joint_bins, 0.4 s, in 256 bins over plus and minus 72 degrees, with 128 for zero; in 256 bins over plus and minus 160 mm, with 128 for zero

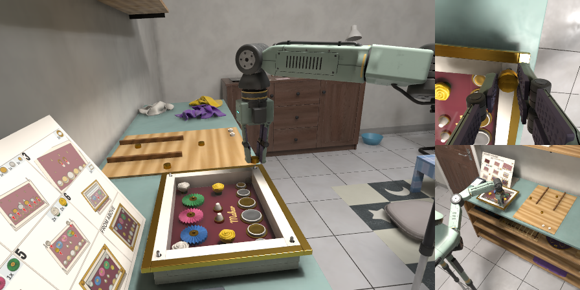R joints -39 109 90 79 -109 -93 -136, 809 -21 93, 1 0 -100, -100 -9 -1, 23. Torso joints 571. Base. Camera 956 656 383, -7 -93 -35, -99 9 -5

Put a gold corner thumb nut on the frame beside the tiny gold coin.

128 127 129 129 129 130 127 1 128 128 128 128
